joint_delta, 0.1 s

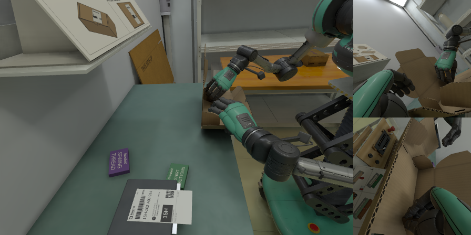R joints 29 25 -28 118 26 -70 -39, 538 -87 825, 52 -21 -83, 39 92 1, 0, tips 13 39 124, 22 52 126, 5 49 124, -12 50 119, -27 48 109. L joints 19 46 -13 99 134 -49 -84, 524 159 883, 35 -73 -59, -27 52 -81, 54, tips 15 -11 125, 21 -80 125, 4 -80 125, -12 -81 122, -27 -83 109. Torso joints 194. Base. Camera 604 647 1201, 11 -84 -54, -99 -9 -7

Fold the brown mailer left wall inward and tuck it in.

R497498494485506506495500t508535481i498479489m500492496r500500500l500500500 L600494446451472469548497t500496500i500500500m500500500r500500500l500499500 B500500500
